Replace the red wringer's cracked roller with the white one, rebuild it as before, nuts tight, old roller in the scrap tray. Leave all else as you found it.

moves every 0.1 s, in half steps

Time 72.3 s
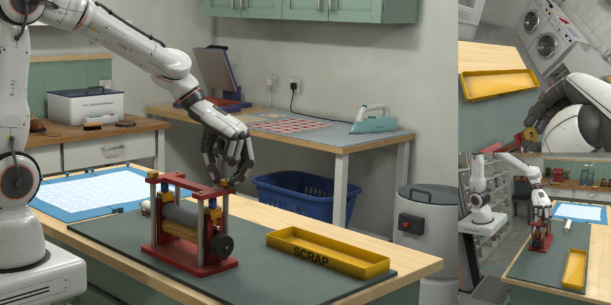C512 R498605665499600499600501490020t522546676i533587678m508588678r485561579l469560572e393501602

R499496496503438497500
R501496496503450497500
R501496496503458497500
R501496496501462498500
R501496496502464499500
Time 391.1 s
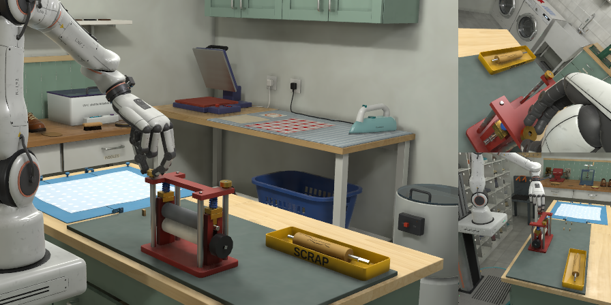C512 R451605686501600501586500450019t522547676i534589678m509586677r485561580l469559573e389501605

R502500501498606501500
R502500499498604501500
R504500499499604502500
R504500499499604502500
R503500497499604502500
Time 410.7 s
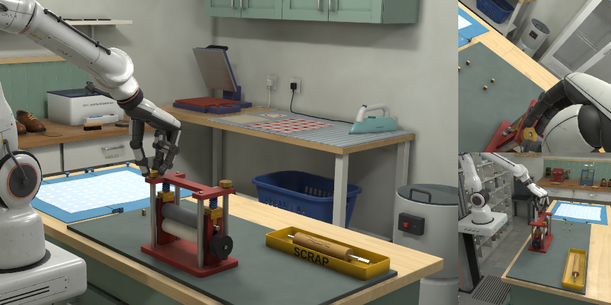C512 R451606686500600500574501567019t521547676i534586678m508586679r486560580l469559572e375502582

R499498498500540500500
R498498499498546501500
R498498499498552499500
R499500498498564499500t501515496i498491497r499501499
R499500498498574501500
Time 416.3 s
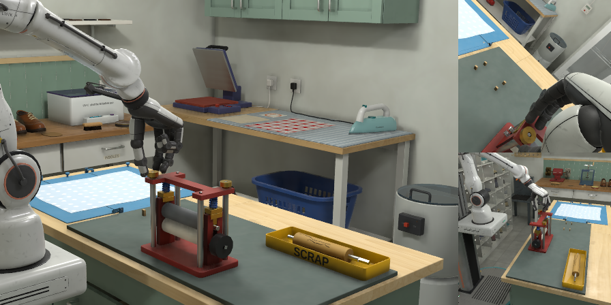C512 R451605686501600498554501584038t521537677i533596678m509596678r486557594l470555584e375502584

R501498498502466501500
R501498498502462501500
R502498499500458500500
R502500499500454500500
R502500499501448502500
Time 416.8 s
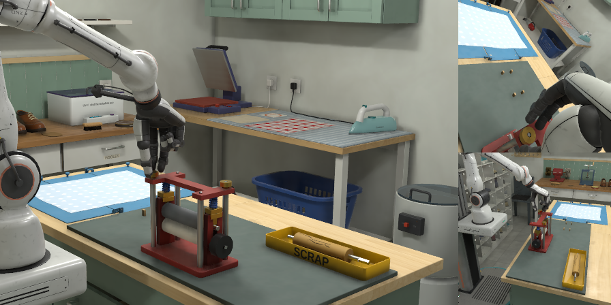C512 R451605686501600499520501598038t521537677i533596678m509596678r486557594l470555584e378501590

R501500498501440502500
R502500499501432502500
R502502499499422502500
R502504499499414502500
R501504498499404502500
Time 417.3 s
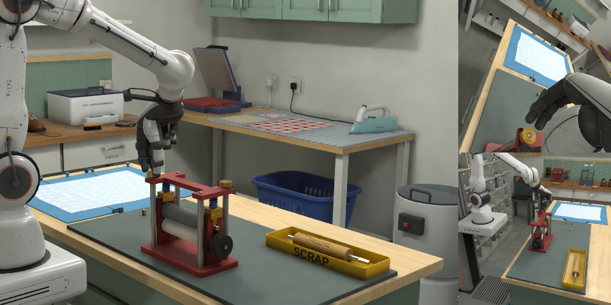C512 R451605686502600500453501588038t521537677i533596678m509596678r486557594l470555584e394501603

R499504498497398503500
R499504498497408503500
R502504499497426503500
R499500498497456503500
R499500496496482501500
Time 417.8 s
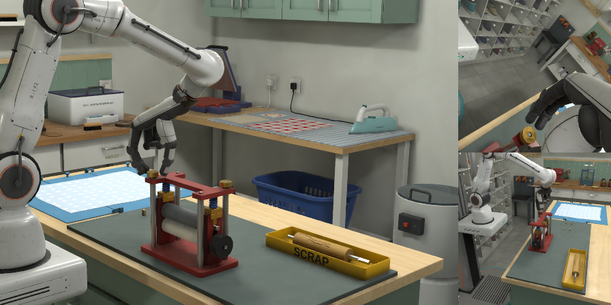C512 R452606687500600501406500535038t521537677i533596678m509596678r486557594l470555584e410506617

hold
R499500496498500501500
R499498498m500499500
Rt500506500i500494500m500493500
Rt500512500i500488500m500488500
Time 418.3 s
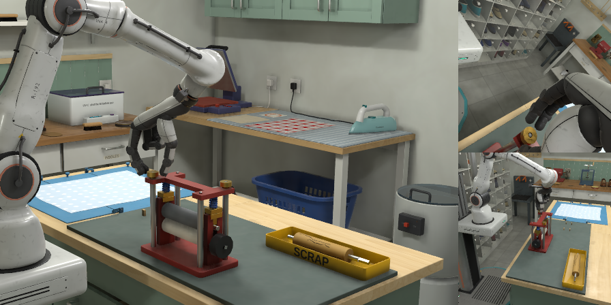C512 R451606686500600500406500533035t522538677i533594678m509594678r486557594l470555584e411506618

Rt500512500i500488500m500488500
Rt500504500i500494500m500498500
Rt500508497i499497498m499495497r500500499
Rt502523492i498490496m499488494r500500496l500501497
Rt504536486i497483493m499481491l501500496
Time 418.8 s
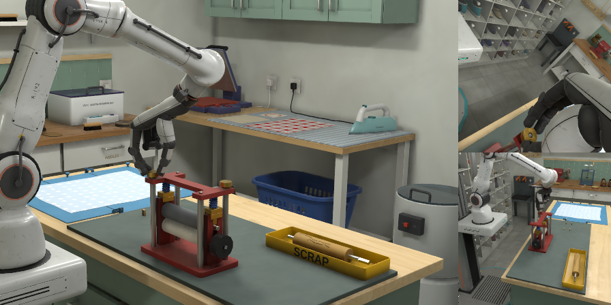C512 R451606686500600499406500533020t522546676i533586678m509587678r486557592l470556584e411506618

Rt504538485i497482494m499480491r500500496l501501496
R499498498500506500500i497481493m499480491r500500496l501501496
R499498498500518500500r500500496
R499500498500536500500r500501496l500501497
R499498498502554499500r499501496l500501497
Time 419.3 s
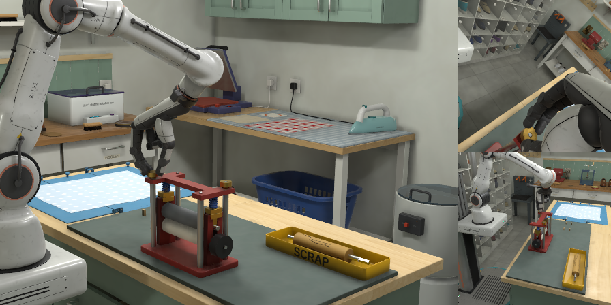C512 R451606686500600499411501546017t521547676i534585678m509586678r486557586l470557577e409505615

R499498496502572499500
R499498496502588499500r499501496l500501497
R499498498502594499500
R499498496501590498500r500502497l500501497
R499498498503584497500
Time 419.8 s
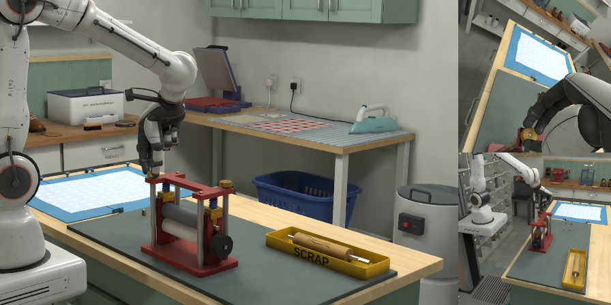C512 R451606686499600498470502595016t521548676i534585678m509586678r486559581l469559573e391501601

R499498498503574497500
R499498498501566498500r499502499
R499500498501558498500t505532487
R499506496501552498500t504525489i497488495m499483491
R501504496499544498500t505526488i497488495m499482491
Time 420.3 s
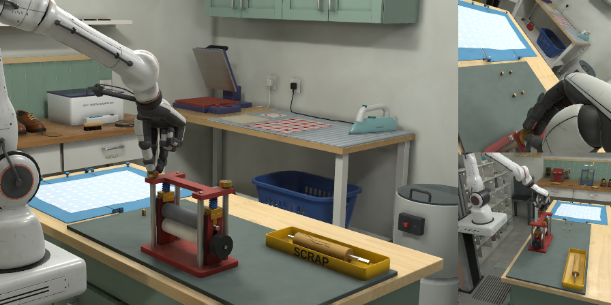C512 R451605686499600500530500595005t520556674i533580676m509585678r485561579l469559572e377501589

R499504496499540498500
R499504498498536499500t505525490m499483492
R499504496498534499500t504523490i498489496m499484492
R499504496498534499500t504521491i498490496
R499504496498534499500t504519492i498491496m500486493
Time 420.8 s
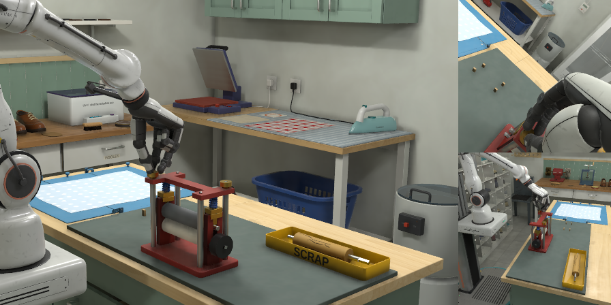C512 R451605686499600500561500579004t520557673i534580676m508584678r485561579l469559572e374502583

R499506498498534499500t504518493i498492497m500487494
R499506496498534499500t504517493
R499506496498538501500
R499506496496542501500
R498506499496552501500t505518493
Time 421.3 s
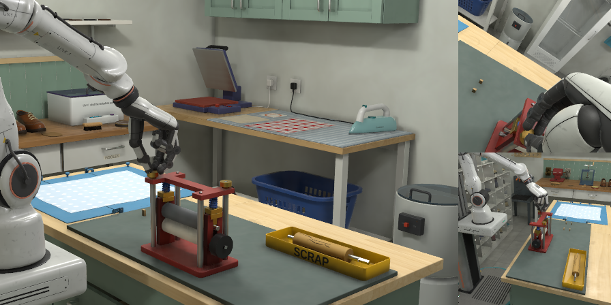C512 R451605686500600501585500553005t520557673i534580676m508585678r485561579l469559572e377502582

R498506499496562499500t505519493i497491497m500486494
R498506499496572501500
R499508498496586501500
R499508498496590501500
R499508498494572502500t504516494i498492497m500487494
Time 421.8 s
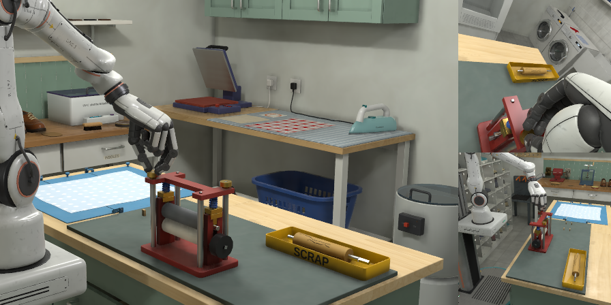C512 R451605687501600502599499484005t520557674i534580677m508585678r485561579l469559572e386500596

R499508498495550504500t504515494i498493497m500488494
R499508496497542503500t504514495
R497508497497542503500i498494498
R497508497497542503500t504515494i498493497
R499508496499542502500
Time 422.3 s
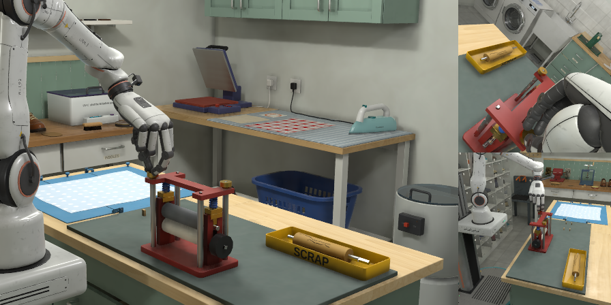C512 R452605687501600501583500444005t520557674i534580676m508585678r485561579l469559572e391501610

R499508496499542502500t504517493i498492497m500487494
R497508497497542503500t504520492i497491497m499486493
R497508497497542503500t505521491i497490496m499485493
R497508497499542502500
R497508497499542502500
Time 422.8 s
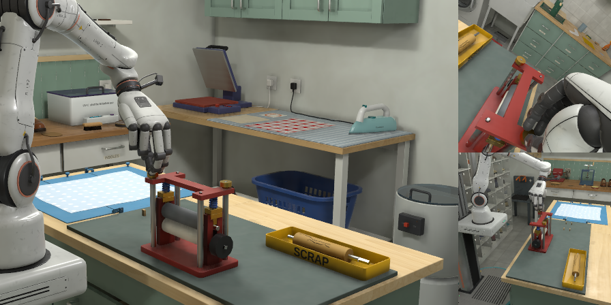C512 R452605687501600501555500417005t519557673i533580676m508585678r485561579l469559572e395504621

R497508497497542503500t505520492
R497508497499542502500
R497508497499542502500t505519493i498491497m500486494
R495508497499542502500
R495508497499544502500t506517493i498493497m500487494
